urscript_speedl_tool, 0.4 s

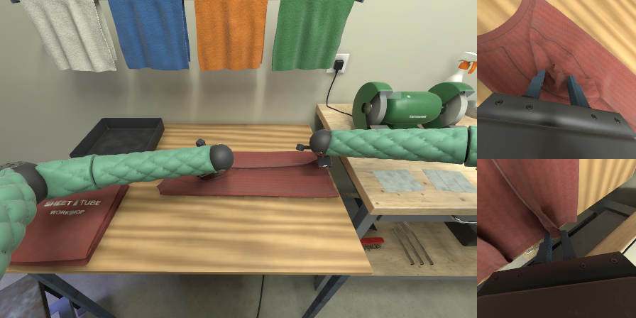R 362 615 692, 37 79 49, 0 -53 85, 19. L -123 608 619, -31 78 54, 86 0 50, 44. Base. Head 0 41. Camera 1434, 0 66 75, 100 0 0

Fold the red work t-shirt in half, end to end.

speedl(in_tool([0.003, 0.027, -0.019, 0.57, -0.01, -0.24]), a=5) # right
rq_move(212) # right
speedl(in_tool([0.034, 0.002, -0.004, 0.01, -0.55, -0.01]), a=5) # left
rq_move(135) # left
set_base([0.000, 0.000, 0.000])
set_head([0.00, 0.00])
